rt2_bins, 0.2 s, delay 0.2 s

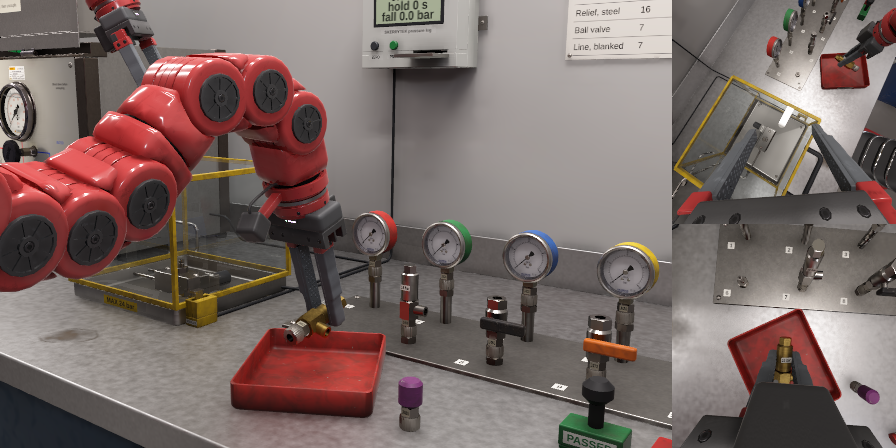R 658 -180 76, 31 0 -95, -3 -100 -1, 21. L 711 146 307, 26 -35 -90, -84 -54 -4, 80. Camera 25 -669 332, 79 59 -19, 60 -80 0

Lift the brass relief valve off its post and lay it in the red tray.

0 128 128 127 128 128 128 254 128 128 128 128 128 128 0
